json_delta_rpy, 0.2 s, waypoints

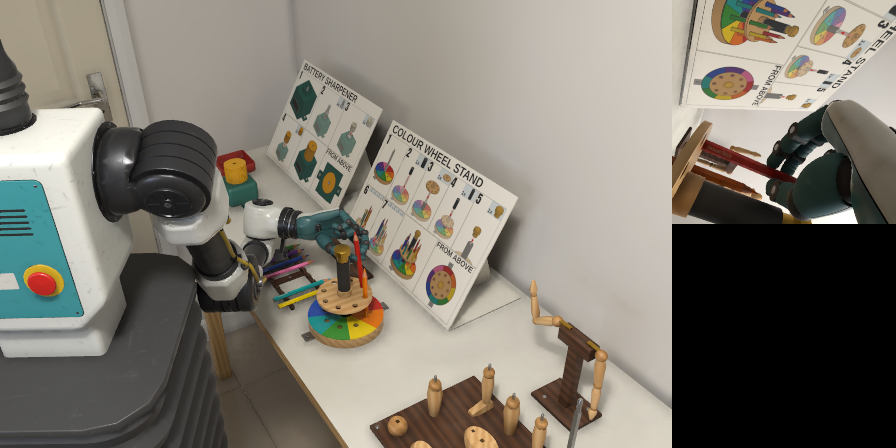R 361 -401 950, -81 -58 -13, 57 -82 10, 7, tips 15 35 125, 24 57 125, 6 58 125, -9 41 64, -21 39 57. Base. Camera -733 -423 1746, 83 5 -55, 2 -100 -5

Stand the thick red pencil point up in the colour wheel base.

{"arm": {"position": {"x": -4.9, "y": -5.1, "z": -20.0}, "rotation": {"roll": 3.3, "pitch": -2.5, "yaw": -0.1}, "grip": 0.04, "thumb": {"thumb_x": 0.3, "thumb_y": 2.7, "thumb_z": -0.6}, "index": {"index_x": -0.3, "index_y": -1.5, "index_z": -0.5}, "middle": {"middle_x": -0.2, "middle_y": -1.3, "middle_z": 0.2}, "ring": {"ring_x": -0.1, "ring_y": 0.1, "ring_z": 0.0}, "little": {"little_x": 0.2, "little_y": 0.0, "little_z": -0.2}}, "base": {"forward": -0.1, "left": 0.0, "turn_left": 0.0}}
